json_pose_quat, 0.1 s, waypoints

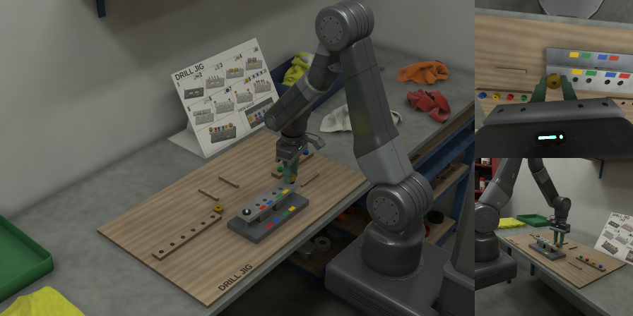R 447 -84 105, 0 0 -100, -18 98 0, 29. Base. Camera -458 1136 1163, 56 -62 -55, -74 -68 0
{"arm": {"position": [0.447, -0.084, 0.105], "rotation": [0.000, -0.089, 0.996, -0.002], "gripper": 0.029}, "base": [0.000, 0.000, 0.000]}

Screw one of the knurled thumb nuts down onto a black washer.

{"arm": {"rotation": [0.000, -0.094, 0.996, -0.002], "gripper": 0.039}, "base": [0.000, 0.000, -0.001]}
